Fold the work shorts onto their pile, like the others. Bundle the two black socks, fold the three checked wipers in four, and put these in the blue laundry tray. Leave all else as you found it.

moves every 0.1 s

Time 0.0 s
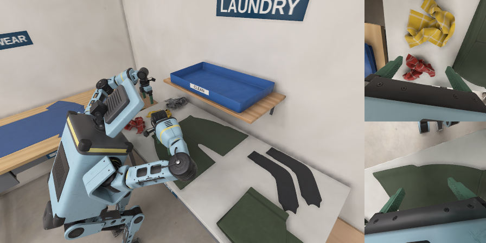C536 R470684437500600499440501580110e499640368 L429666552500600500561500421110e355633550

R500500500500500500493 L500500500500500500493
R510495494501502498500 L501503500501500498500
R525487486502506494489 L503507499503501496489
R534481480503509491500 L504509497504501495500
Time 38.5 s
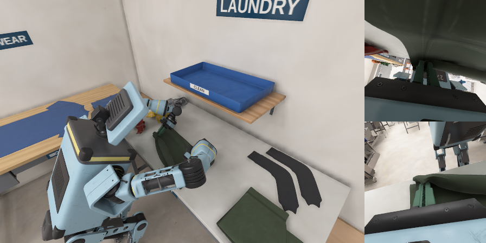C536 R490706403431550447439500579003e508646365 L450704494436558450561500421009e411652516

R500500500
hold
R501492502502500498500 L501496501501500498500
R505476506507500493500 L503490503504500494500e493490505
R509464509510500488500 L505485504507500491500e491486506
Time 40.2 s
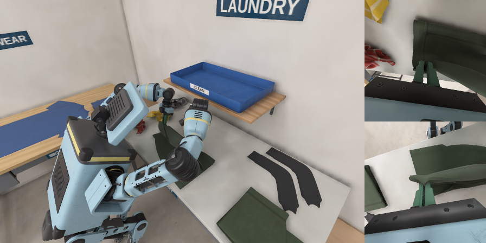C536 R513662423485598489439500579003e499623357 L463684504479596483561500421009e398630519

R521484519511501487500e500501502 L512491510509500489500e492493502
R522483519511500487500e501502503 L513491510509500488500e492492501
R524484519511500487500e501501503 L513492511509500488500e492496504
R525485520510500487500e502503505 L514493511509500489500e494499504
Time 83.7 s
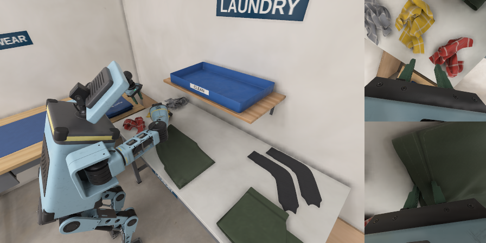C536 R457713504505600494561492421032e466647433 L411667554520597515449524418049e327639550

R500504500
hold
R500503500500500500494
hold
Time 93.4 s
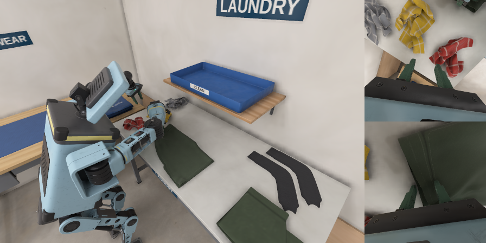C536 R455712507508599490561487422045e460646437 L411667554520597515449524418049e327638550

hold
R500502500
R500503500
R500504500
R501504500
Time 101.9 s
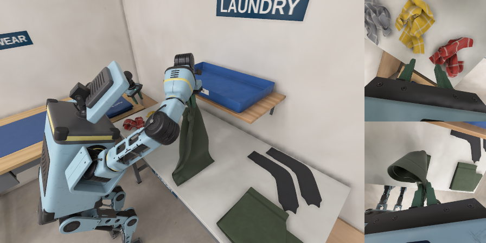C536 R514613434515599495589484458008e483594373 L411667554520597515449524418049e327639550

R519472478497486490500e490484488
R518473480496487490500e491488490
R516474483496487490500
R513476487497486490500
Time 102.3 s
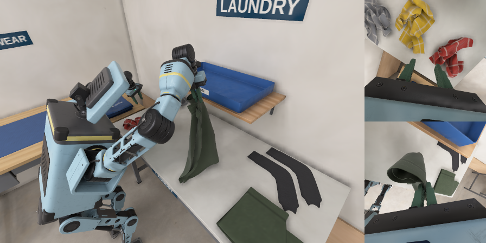C536 R522601426530595494593470478007e479588368 L411667554520597515449524418049e327639550

R511478490497486490500
R508480494499486490500
R506482497501486490500
R504482498502485491500
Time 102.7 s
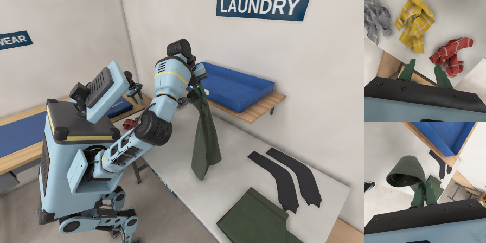C536 R525593423544590501590456498007e478587364 L411667554520597515449524418049e327639550

R503482498503485491500
R503482498503485491500
R503483498503486491500
R502485498502486491500e504507488
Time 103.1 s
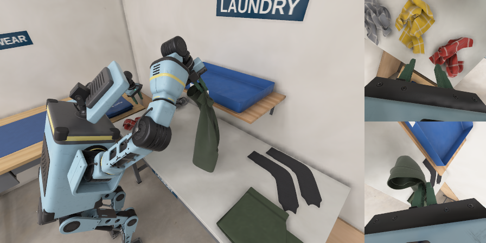C536 R527586422553583516582445515007e477587357 L411667554520597515449524418049e327639550

R501485499502485492500e507511491
R501486499503485492500e508512491
R501487499503486491500e507512491
R500489499502486491500e507513491
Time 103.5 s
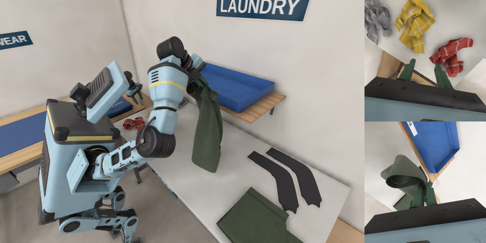C536 R527580422558575531569434530007e481592353 L411667554520597515449524418049e327639550

R499489500502486491500e507513492
R498490501503485491500
R498493500503486492500
R499495500502492495500e504508495
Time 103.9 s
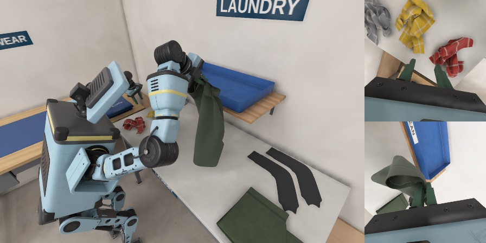C536 R526577422559567545554426540007e483597348 L411667554520597515449524418049e327639550

hold
R499499501500499500500
hold
hold
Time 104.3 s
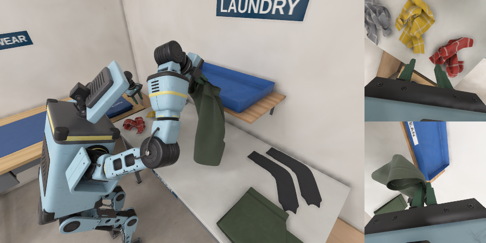C536 R526576422559567546553426541007e484598349 L411667554520597515449524418049e327639550

R500500500
hold
hold
R500499500500500499500
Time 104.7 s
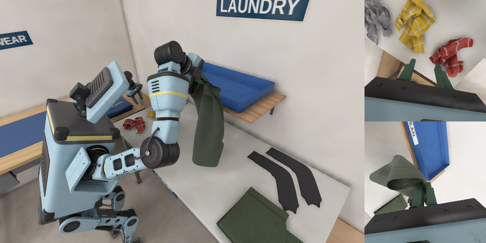C536 R526577422559567546553426541007e484598349 L411667554520597515449524418049e327639550

hold
hold
hold
hold
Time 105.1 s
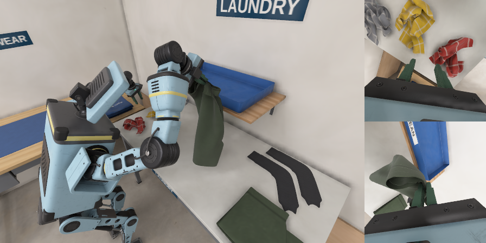C536 R527576422559567546553425541007e484598349 L411667554520597515449524418049e327639550

hold
hold
hold
hold
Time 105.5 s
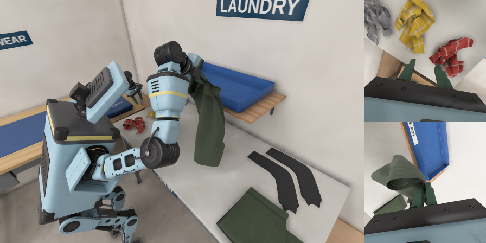C536 R527576422559567546553425541007e484598349 L411667554520597515449524418049e327639550

hold
hold
hold
hold
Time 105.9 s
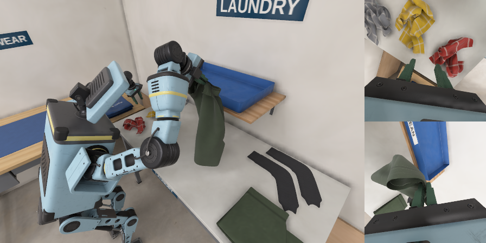C536 R527576422559567546553425541007e484598349 L411667554520597515449524418049e327639550

hold
hold
hold
hold
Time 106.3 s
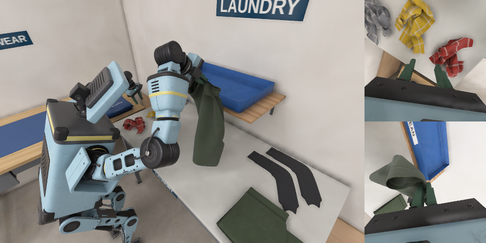C536 R527576422559567546553425541007e484598349 L411667554520597515449524418049e327639550

hold
hold
hold
hold
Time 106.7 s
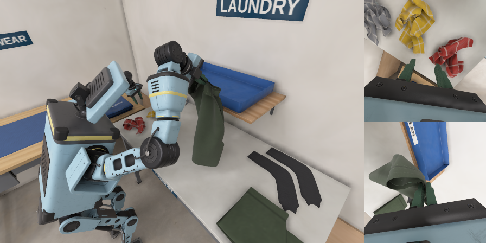C536 R527576422559567546553425541007e484598349 L411667554520597515449524418049e327639550

hold
hold
hold
hold
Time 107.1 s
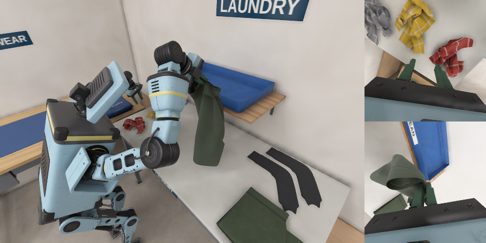C536 R527576422559567546553425541007e484598349 L411667554520597515449524418049e327639550

hold
hold
hold
hold
hold
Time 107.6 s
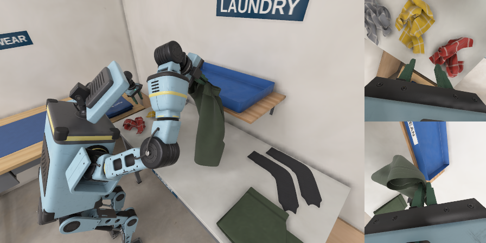C536 R527576422559567546553425541007e484598349 L411667554520597515449524418049e327639550

L509499483496503498506
L519498465492505496511
L522497459491506495500
L522497459491506495505
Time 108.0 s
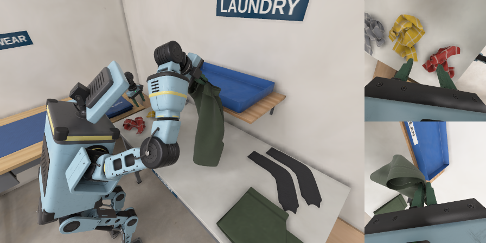C536 R527576422559567546553425541007e484598349 L418666542525597505444519419060e332639551

L521497460491506495500e517501501
L521497459491506496505e517500501
L521496459491507495500
L522496459491507495505
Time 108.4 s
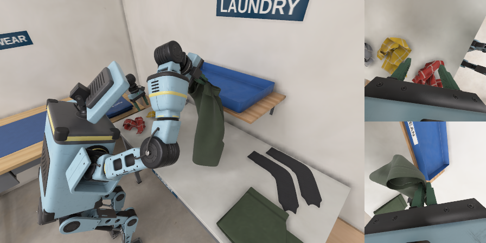C536 R526576422559567546553425541007e483598349 L427665524532594490438512423070e340640551

L521497460490506495500
L521496460490506495505
L521496460491506495500
L521496460491506495505e524504496
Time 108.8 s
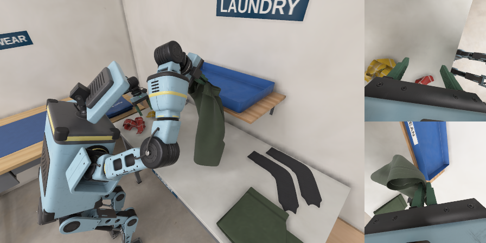C536 R526576422559567546553425541007e484598349 L436663506536589473431506427080e351643550

L521496460491506495500e524504495
L521496460491506495505e525507494
L521496460490506495500e525509493
L519496463491506495500
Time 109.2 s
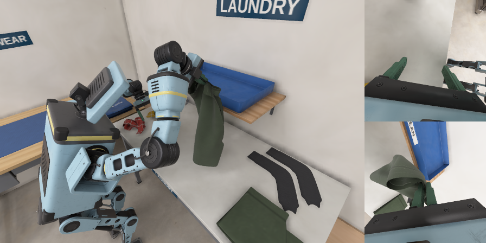C536 R527576422559567546553425541007e484598349 L444662490539583460426502433090e362646547

L512497477495504497500
L504499492498501499500
hold
R499499500
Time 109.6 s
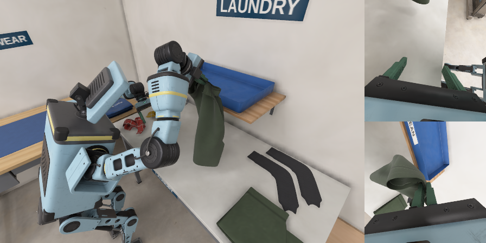C536 R527576422559567546553425541007e484598349 L448661482539579453423500436090e366647545

hold
hold
hold
hold
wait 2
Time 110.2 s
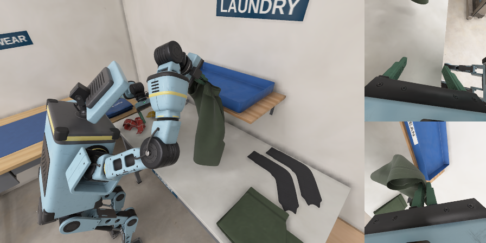C536 R526576422559567546553425541007e484598349 L448661482539579453423500436090e366647545

hold
hold
hold
hold
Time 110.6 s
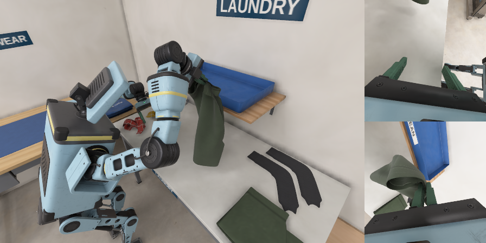C536 R527576422559567546553425541007e484598349 L448661482539579453423500436090e366647545

hold
hold
hold
hold
hold
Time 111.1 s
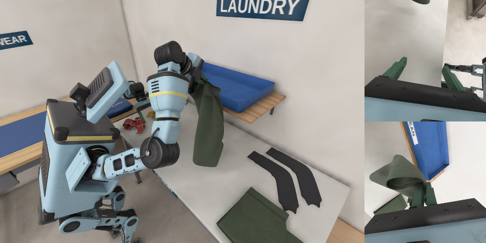C536 R527576422559567546553425541007e484598349 L448661482539579453423500436090e366647545

R498505500496500505500
R497511500492500510500
R496512501490499511500
R496512500490499511500
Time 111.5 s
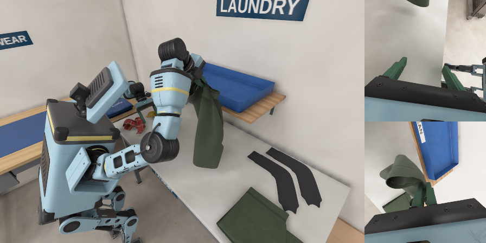C536 R525580422550577539561437547007e483596353 L448661482539579453423500436090e366647545

R496512499490500511500
R496512499490500511500
R495512500490500512500
R495512500490500512500e492487513
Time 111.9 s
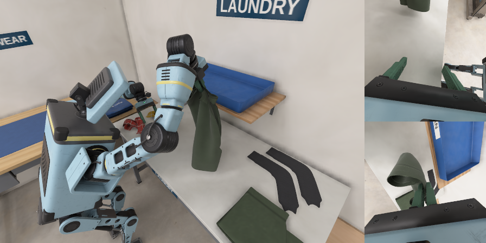C536 R524585422537588529570453554007e483593361 L448661482539579453423500436090e366647545

R496512500490500511500e487481509
R496509499491501510500e486481508 L499499500
R497504499495500506500e491488506
hold
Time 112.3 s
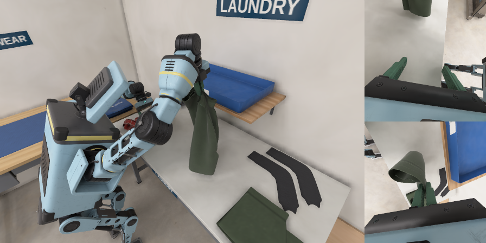C536 R522590422521597516576474559007e478587364 L448661482539579453423500436090e366647545

R500500499500500501500
hold
hold
hold
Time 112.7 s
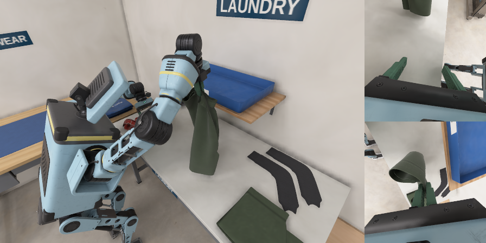C536 R522590422520597516576474559007e478587364 L448661482539579453423500436090e366647545

hold
R499499500
hold
hold
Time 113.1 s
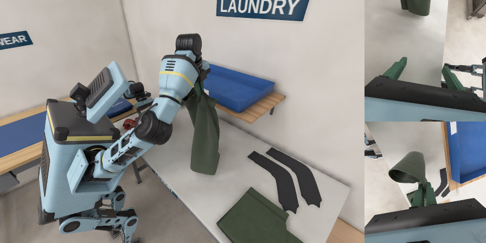C536 R522590422520597516576474559007e478587364 L448661482539579453423500436090e366647545

hold
hold
hold
hold
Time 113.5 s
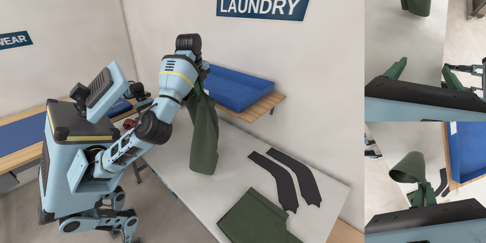C536 R522590422520597516576474559007e478587364 L448661482539579453423500436090e366647545

hold
hold
hold
hold
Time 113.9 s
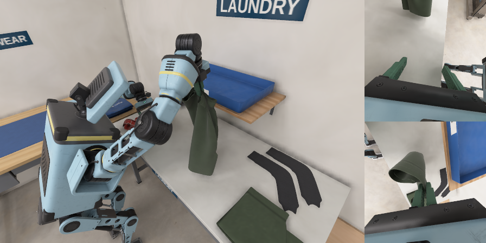C536 R522590422520597516576474559007e478587364 L448661482539579453423500436090e366647545

hold
hold
hold
hold
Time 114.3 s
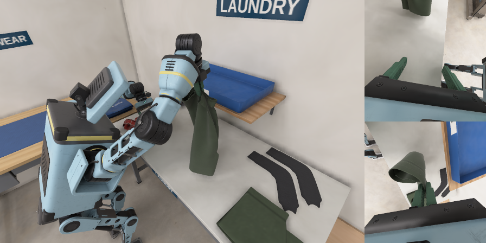C536 R522590422520597516576474559007e478587364 L448661482539579453423500436090e366647545

hold
hold
hold
hold
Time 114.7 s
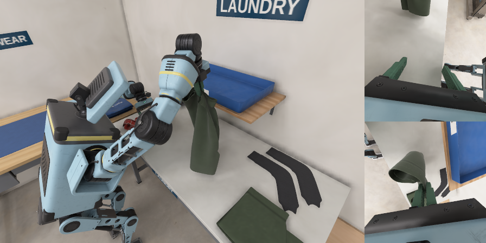C536 R522590422520597516576474559007e478587364 L448661482539579453423500436090e366647545

hold
hold
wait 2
L500499500
R500500500 L500497500e501502499
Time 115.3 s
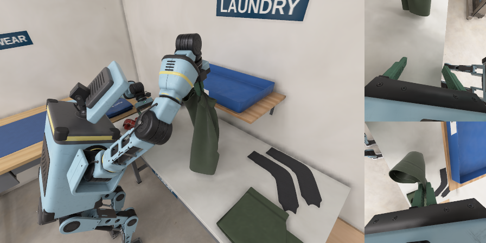C536 R522590422520597516576474559007e478587364 L448661482539579453423500436090e366647545

Re501497497 L500494500e503504497
R500500500e502495495 L500491500e503501496
R500501501e503493493 L500488500e502497496
Re503492492 L500486499500500499500e501493495
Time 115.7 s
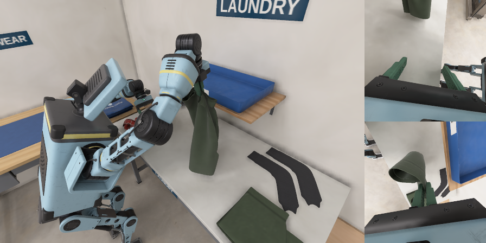C536 R522590422520597516576474559007e479585362 L448656482539579453423500436090e367647544

Re503491491 L500484499e501491495
Re503490491 L500481500e501487494
Re502488490 L500480500501500500500e499484494
R501501500e501487490 L499480500e499483494
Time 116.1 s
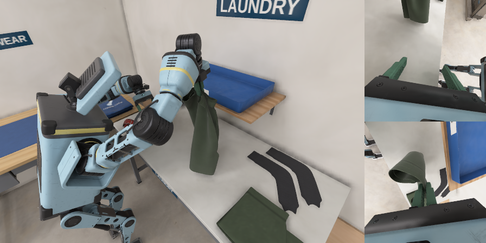C536 R522590422520597516576474559007e480580358 L448647482540579453423501436090e367641541

Re500487492 L500478500e499482494
Re500488493 L500478500e499483493
R500499501e499487494 L499478499e498483492
Re498485494 L500479500500500499500e496482491
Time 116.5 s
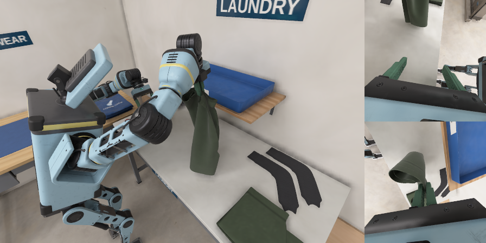C536 R522591422520597516576474559007e479575354 L448637481540579453423501436090e367634538

Re496484494 L500482500e494481491
Re495484494 L500484500e494482490
R500500500e494484496 L500486500e494483488
R500498500e493486497 L500488500e495486489
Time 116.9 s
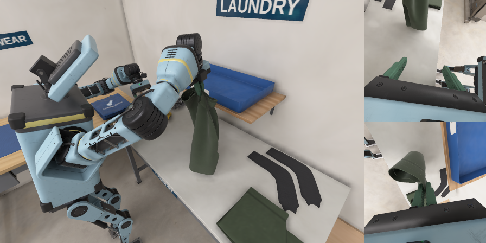C536 R522590422520597516576474559007e477568351 L448630482541579453423502436090e364626534

Re494490499 L500492500500500501500e497491491
R499500500e496494500 L500496500e499496493
Re497495499 Le500499494
L500499501499500500500
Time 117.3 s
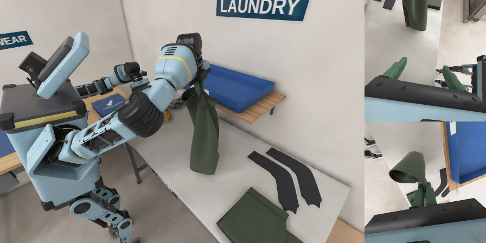C536 R522590422520597516576475560007e475565351 L448628482540579453423501436090e363623530

L500501501
hold
hold
hold
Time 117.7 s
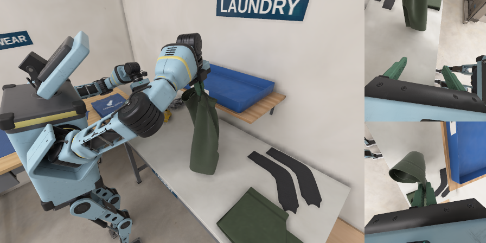C536 R522590422520597516576475560007e475565351 L448629482539578452423500436090e363624530

hold
R498497501500503501500 L503488490497496496497
R497496503500506502500 L506477480493493492494
R496496503500506502500 L508474475491492490500
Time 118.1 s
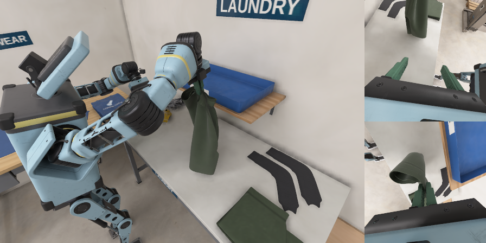C536 R521590423519597515580476555007e475564352 L450623476548572450428501431084e363624530

R495496503500506502500 L511475475490492490497
R495496504500507502500 L514474475490492489500
R495496505500507502500 L516474476491492489500
R495497505500506503500 L518476476491492490500
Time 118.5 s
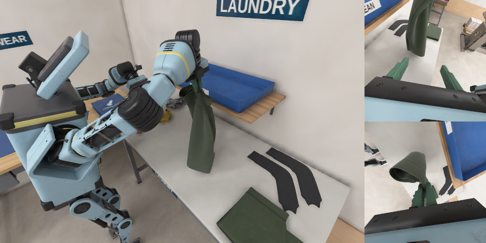C536 R519589425517598513586478547007e474563355 L456612465565556448437501422081e367626527

R494497505500506503500 L521476476492491490500
R494497506500506502500 L523477475493491489500
R493497506499505502500 L525477475494490489500
R493497507499505503500 L528478475494490489500
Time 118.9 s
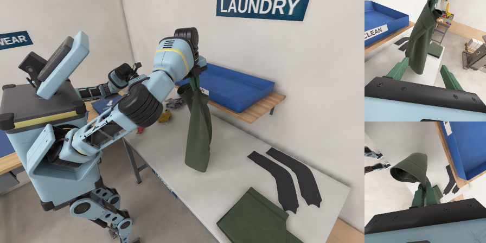C536 R517588427515598511590482540007e474562358 L467602454579539453449501414081e375627521

R493498507499506503500 L530478475494490489500
R492498508499506503500 L533479474494490489500
R492497508499505503500 L532480475494490489500
R495497504 L520487485496493493500
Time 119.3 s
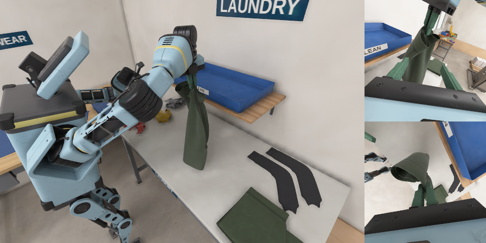C536 R514587431511599508593487533007e473561363 L480593443590522462462500408081e387628509

R498499501 L507496495
R499499500
hold
hold
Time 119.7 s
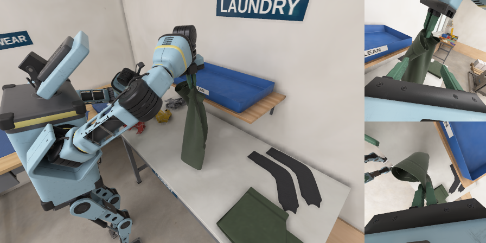C536 R513587431511599508593487533007e473561363 L480593443591521464463500407081e389628507

hold
hold
hold
hold
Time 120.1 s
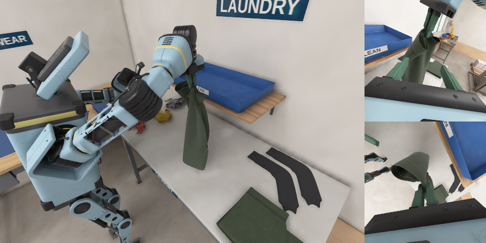C536 R514587431511599508593487533007e473561363 L481593443591521463463500407081e389628507

R500499499
hold
hold
hold
